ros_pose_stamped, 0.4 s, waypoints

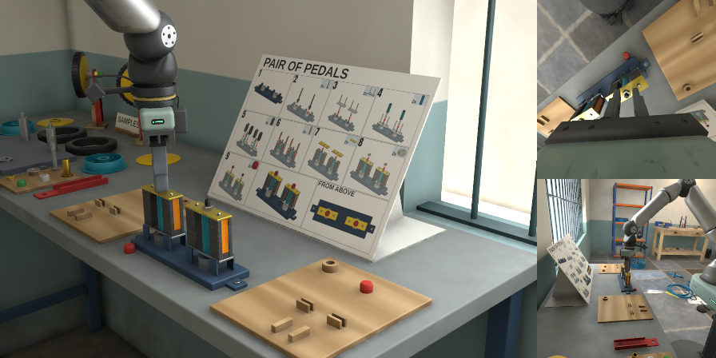R 486 -151 876, 0 -1 -100, 50 87 0, 20. Camera -54 -1015 1196, 63 71 -30, 75 -67 -1
pose: {position: {x: 0.4862, y: -0.1508, z: 0.8759}, orientation: {x: 0.260, y: 0.966, z: -0.002, w: 0.003}}
gripper: {position: 0.0204}

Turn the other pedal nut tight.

pose: {position: {x: 0.4861, y: -0.1511, z: 0.8758}, orientation: {x: 0.253, y: 0.967, z: -0.001, w: 0.003}}
gripper: {position: 0.0084}
